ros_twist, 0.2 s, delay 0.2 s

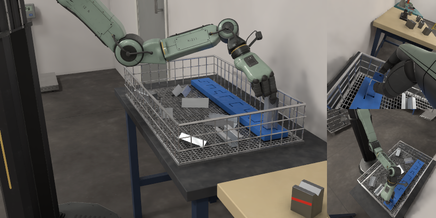R 808 -2 153, 29 12 -95, 44 -90 2, 11, tips 20 35 149, 21 76 150, 8 54 76, -13 51 68. Base. Camera 709 -1371 644, -17 92 -36, 98 17 -4

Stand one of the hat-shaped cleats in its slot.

twist: {linear: {x: 0.000, y: -0.001, z: -0.023}, angular: {x: 0.00, y: 0.00, z: 0.00}}
gripper: {position: 0.000}
thumb: {thumb_x: 0.000, thumb_y: 0.000, thumb_z: 0.000}
index: {index_x: 0.000, index_y: 0.000, index_z: 0.000}
middle: {middle_x: 0.000, middle_y: 0.000, middle_z: 0.000}
ring: {ring_x: 0.000, ring_y: 0.000, ring_z: 0.000}
cmd_vel: {linear: {x: 0.000, y: 0.000}, angular: {z: 0.00}}
